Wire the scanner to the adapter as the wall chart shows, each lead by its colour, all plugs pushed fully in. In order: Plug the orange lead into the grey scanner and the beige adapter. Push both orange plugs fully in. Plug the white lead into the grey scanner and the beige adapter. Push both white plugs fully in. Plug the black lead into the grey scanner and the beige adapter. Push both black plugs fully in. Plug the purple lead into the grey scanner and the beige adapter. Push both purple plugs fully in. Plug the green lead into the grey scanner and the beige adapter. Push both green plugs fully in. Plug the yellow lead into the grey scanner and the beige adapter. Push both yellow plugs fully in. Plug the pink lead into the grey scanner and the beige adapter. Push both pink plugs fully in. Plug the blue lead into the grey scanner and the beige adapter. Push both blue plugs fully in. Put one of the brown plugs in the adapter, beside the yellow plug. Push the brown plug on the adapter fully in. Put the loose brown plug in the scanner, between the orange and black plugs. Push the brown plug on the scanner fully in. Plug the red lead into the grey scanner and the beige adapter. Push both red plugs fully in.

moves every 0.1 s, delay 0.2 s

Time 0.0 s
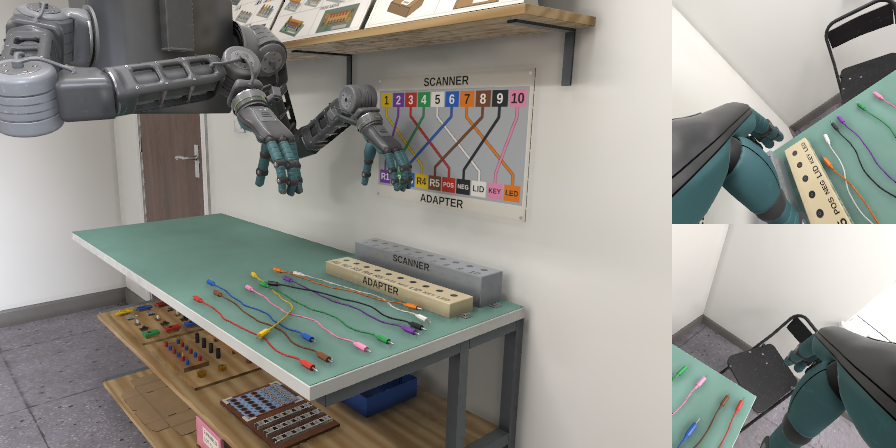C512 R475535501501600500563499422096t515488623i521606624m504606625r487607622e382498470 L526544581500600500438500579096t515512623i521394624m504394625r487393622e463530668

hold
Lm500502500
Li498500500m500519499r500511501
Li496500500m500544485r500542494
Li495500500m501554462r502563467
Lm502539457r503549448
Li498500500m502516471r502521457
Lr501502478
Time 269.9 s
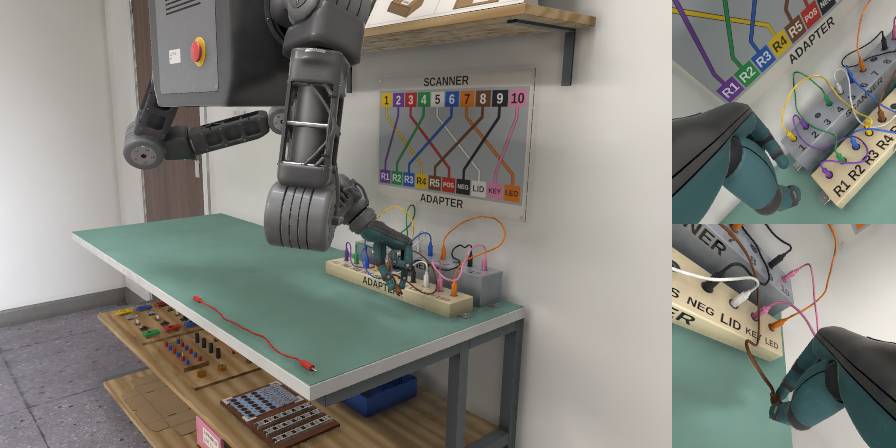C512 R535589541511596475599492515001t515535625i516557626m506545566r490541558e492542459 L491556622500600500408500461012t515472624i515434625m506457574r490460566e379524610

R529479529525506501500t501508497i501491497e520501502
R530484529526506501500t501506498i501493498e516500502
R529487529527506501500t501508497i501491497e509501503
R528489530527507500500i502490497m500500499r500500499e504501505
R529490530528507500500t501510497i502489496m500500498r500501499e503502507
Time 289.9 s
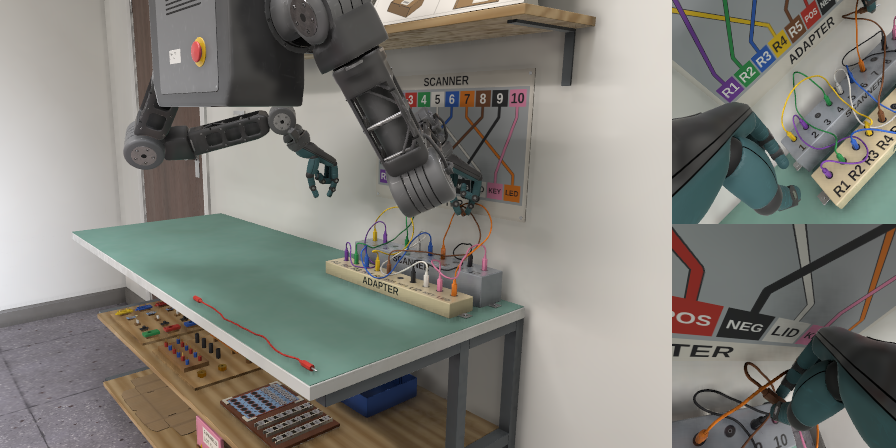C512 R576559579501600500600499500000t514536625i516558626m507544566r490541559e538533490 L491556622500600500408500461012t515472624i515434625m506457574r490460566e379524610

R501495470
R497497470
R490499472
R484501474t500504499
R481503476t500505499i500497499
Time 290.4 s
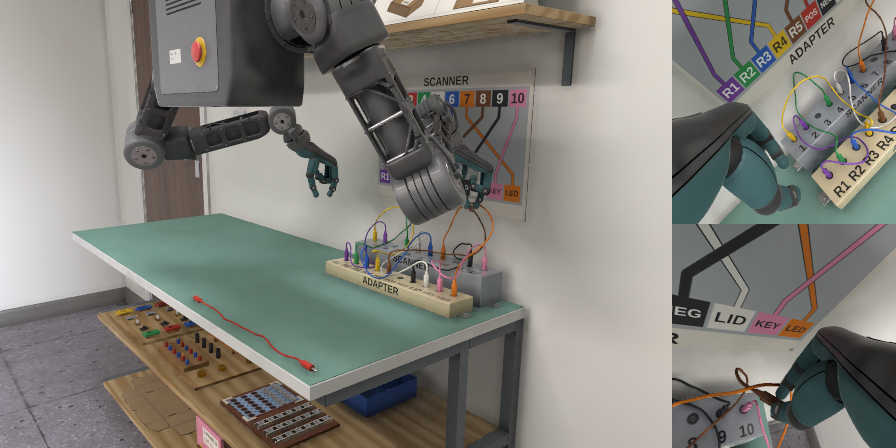C512 R576555564500600501600500501000t515540623i517553625m507544566r490541559e537534476 L491556622500600500408500461012t515472624i515434625m506457574r490460566e379524610

R485503481t500501501i500498501m500499508r500499507e495500481
R493501491t500501501e499498491
Rt500502501
Rt501505499i501494498
Rt501509497i501490497m500500498r500500498
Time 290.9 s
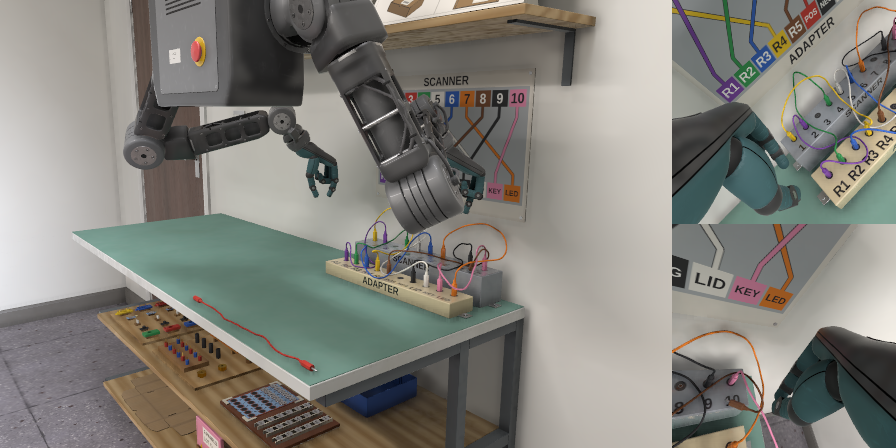C512 R569555555500600501600500500000t515540624i516553626m507543572r490540564e535534467 L491556622500600500408500461012t515472624i515434625m506457574r490460566e379524610

Rt501506498i501494498m500500497r500500497
Rm500500497r500500497
R501501500500501500500t501505498m500500498
R503505500500503500500t500500499i500500499m499500500r500500501
R507510500500506500500t500494499i499507500m500500503r500500503
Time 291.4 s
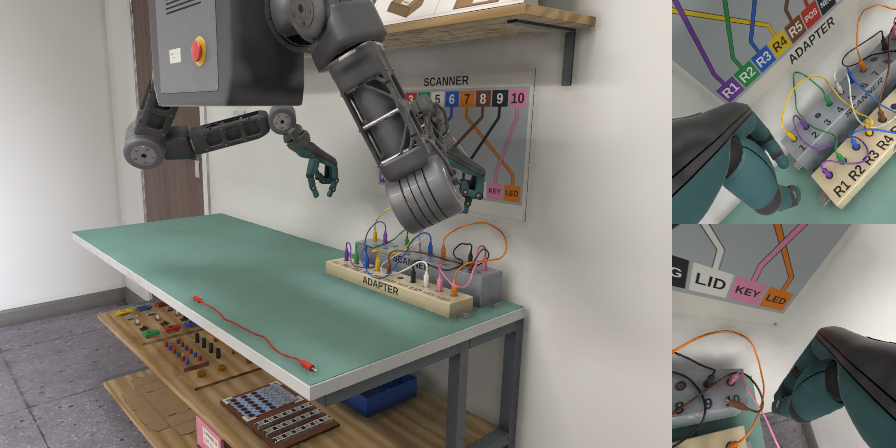C512 R570555555500600500600500500000t515541625i517552626m507543571r490540563e535534468 L491556622500600500408500461012t515472624i515434625m506457574r490460566e379524609

R513516500500510500500t500491500i499511500m500500504r500500503
R517521500500513500500m500500502r500500502
R518524500500514500500m500501501
R516522500500513500500
R512516500500510500500
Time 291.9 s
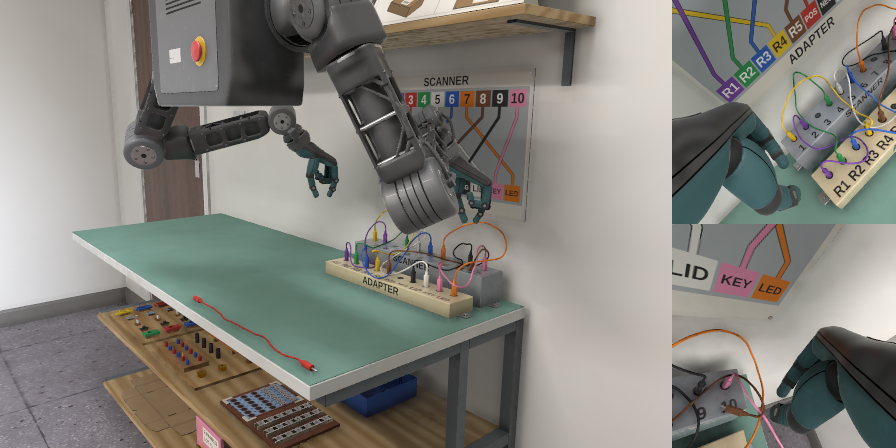C512 R575562555500600500599500486004t515533624i516561625m506543574r490540565e533536471 L491556622500600500408500461012t515472624i515434625m506457574r490460566e379524609

R508510501500506499500
R504505500500503499500
hold
Rt500501500
hold
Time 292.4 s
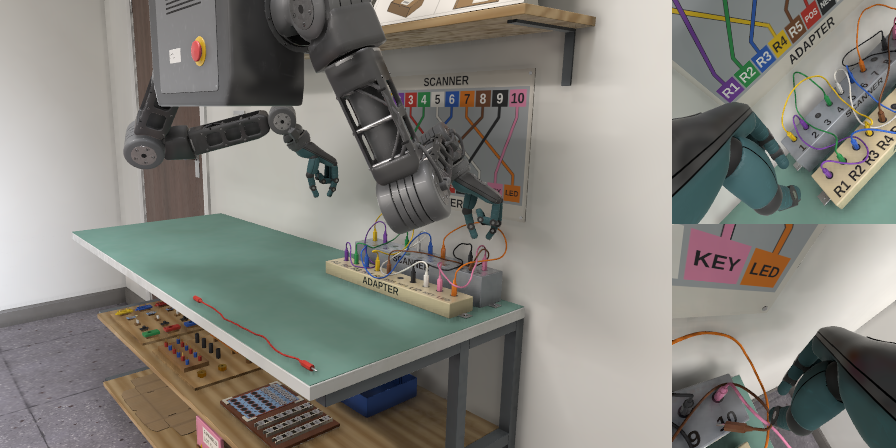C512 R580570555500600500596500471007t515531624i516562625m506544574r490540566e532537475 L491556622500600500408500461012t515472624i515434625m506457574r490460566e379524609

R500501500
R500506500
R500511500
R500514500
R500515500
R500514500e500500498
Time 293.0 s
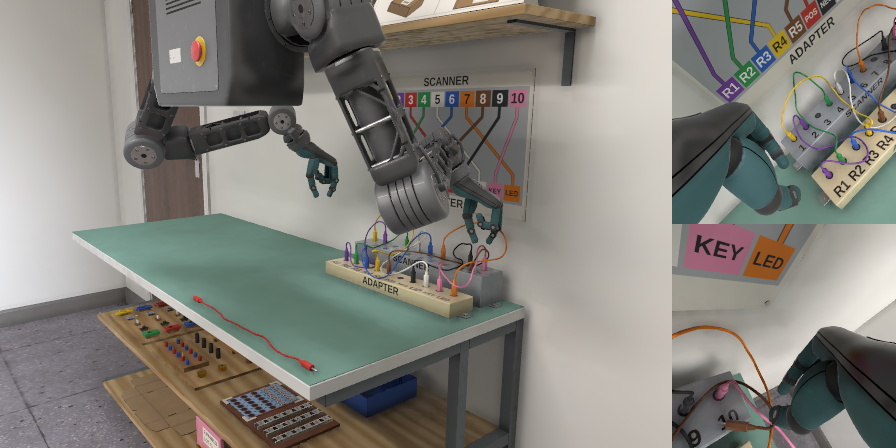C512 R580573555500600500596500471006t515532624i516562625m506544574r490540566e531537475 L491556622500600500408500461012t515472624i515434625m506457574r490460566e379524609

R500511500
hold
R500502499
hold
R500500500
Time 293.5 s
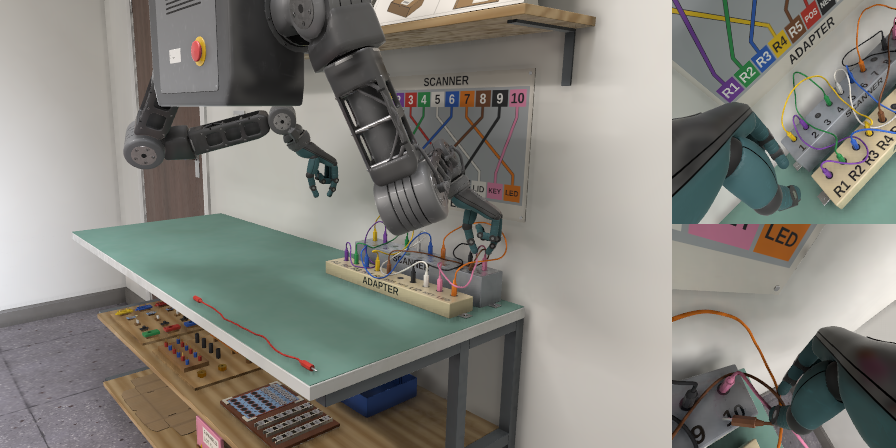C512 R580578555500600500596500471006t515532624i516562625m506544574r490540566e530537474 L491556622500600500408500461012t515472624i515434625m506457574r490460566e379524610

Rt500505500i500496500
hold
Rt500505500i500495500
Rt500505500i500495500
Rt500504500i500495500
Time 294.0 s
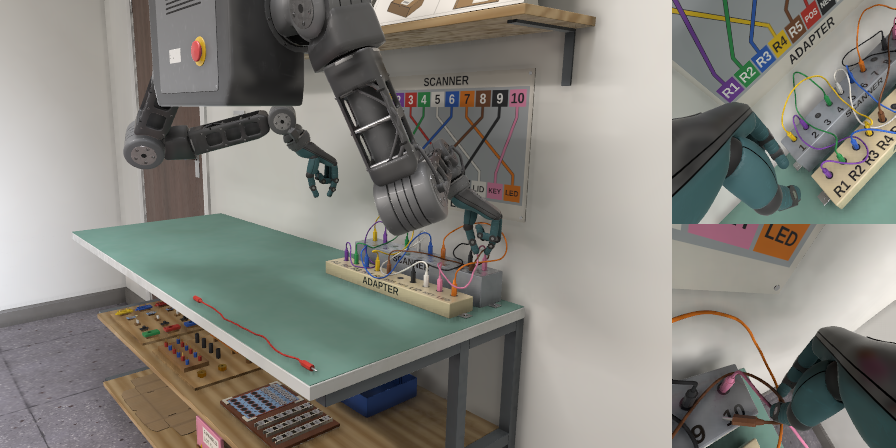C512 R580579555500600500596500471000t515536624i516559626m506544574r490540566e530537474 L491556622500600500408500461012t515472624i515434625m506457574r490460566e379524610

Rt500505500i501494500
Rt500506500i501494499
Rt500507499i501493498
Rt500508499i501493498
Rt501506498
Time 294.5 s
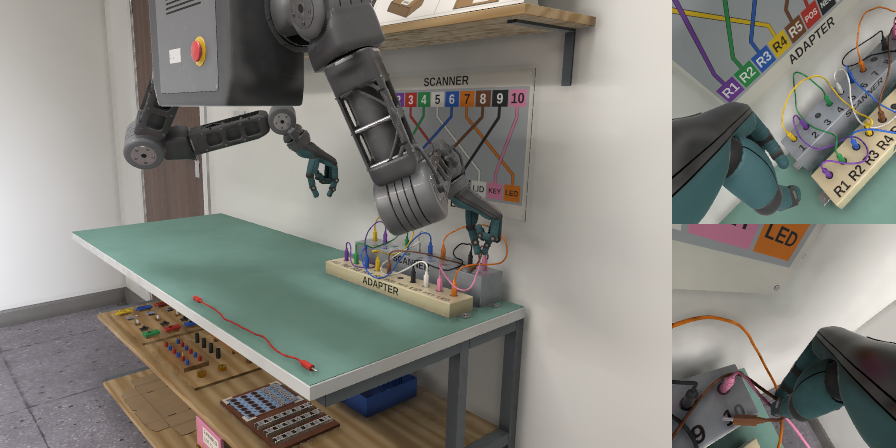C512 R580579555500600500596500471000t515540626i516555626m506544574r490540566e530537474 L491556622500600500408500461012t515472624i515434625m506457574r490460566e379524610

Rt501511496i502487496m500500497r500500498
Rt502517494i504481493r500500497
R500499500m500500497
R501498501m500500497r500500497
R501495501i494488495m500500497r500500497
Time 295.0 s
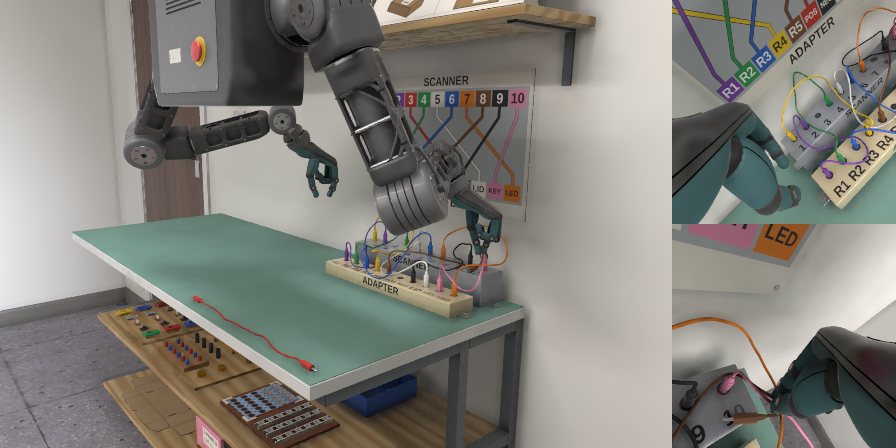C512 R580578555500600500596500471000t517543625i525549625m506544571r490540563e530537474 L491556622500600500408500461012t515472624i515434625m506457574r490460566e379524610

R501491502i493491496m500500497
R502488502i495490496m500500497r500500497
R502488503i498488495m500500497
R502488503m500500497r500501497
R501491502m500500497
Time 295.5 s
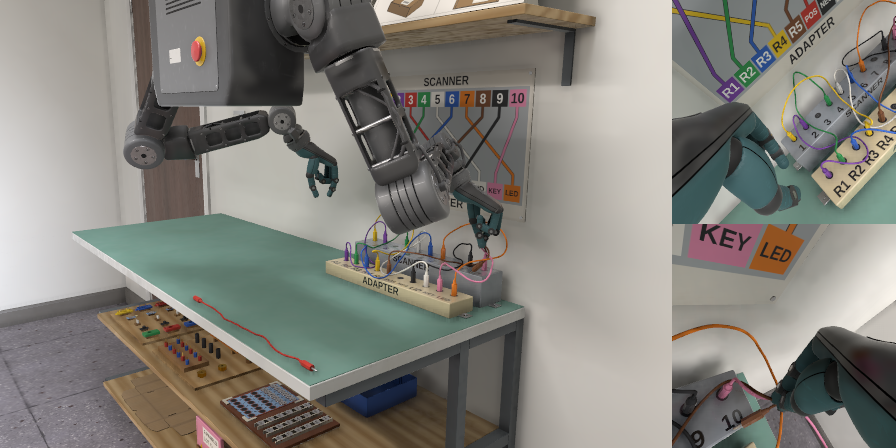C512 R581574556500600500596500471000t511546624i520548625m506544567r490540559e531537475 L491556622500600500408500461012t515472624i515434625m506457574r490460566e379524609

R501494501
Rm500500497r499501499
hold
Rr500501499
Rm500500499
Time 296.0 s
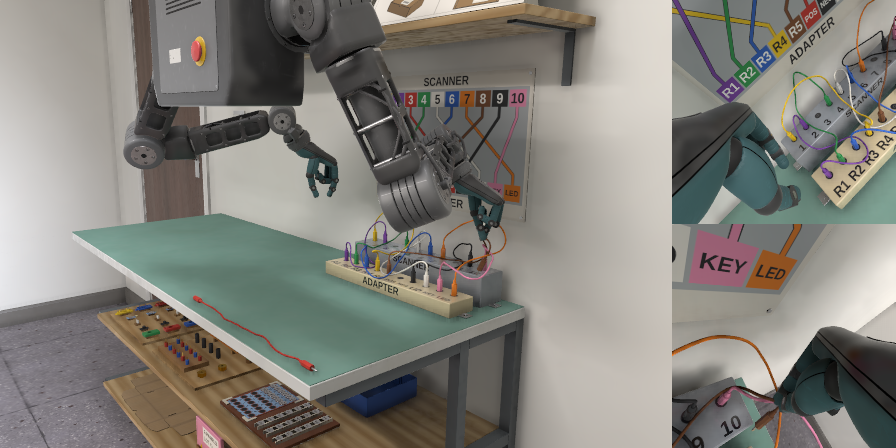C512 R582571556500600500596500471000t508546624i517548625m506545564r490542556e532536477 L491556622500600500408500461012t515472624i515434625m506457574r490460566e379524609

R500499500r500501500
R501497501
R502493503500499500500
R503488504500498500500
R503483505500497500500
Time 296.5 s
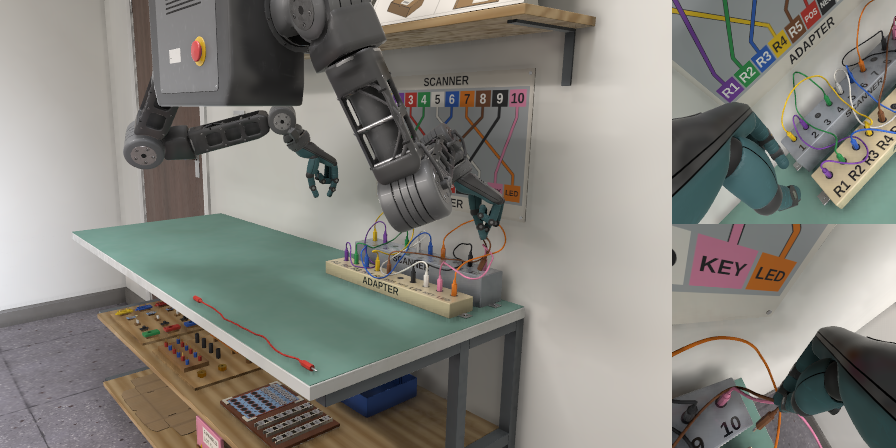C512 R582570557500600500596500471000t508546624i517548625m506545563r490543556e533536477 L491556622500600500408500461012t515472624i515434625m506457574r490460566e379524610

R503481506500497500500
R504481507500497500500
R504482509500496500500
R505482510500495500500e511494507
R505483512500494500500
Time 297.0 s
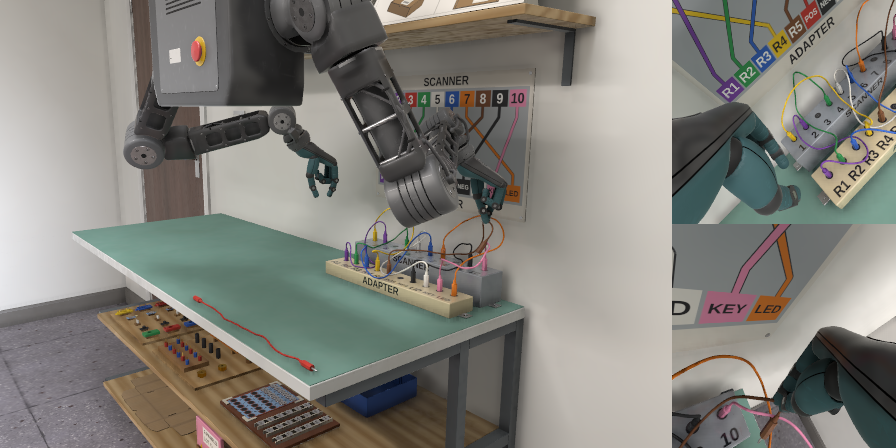C512 R584561560500600500597500476000t508546624i517548625m506545563r490543556e535535480 L491556622500600500408500461012t515472624i515434625m506457574r490460566e379524609

R504484513500493500500
R501486514500491501500
R498487514500491501500
R495487514500490500500
R491489513501489500500
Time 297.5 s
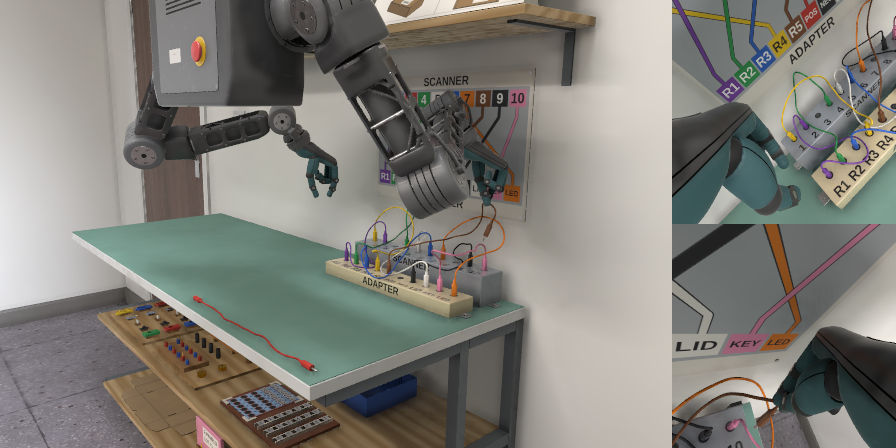C512 R585552567500600500600500491000t508546624i518547624m506545563r490543556e541531485 L491556622500600500408500461012t515472624i515434625m506457574r490460566e379524610

R487491509501488500500
R484493505500488500500
R481495500500487500500
R479497496500487500500
R478498493500488500500
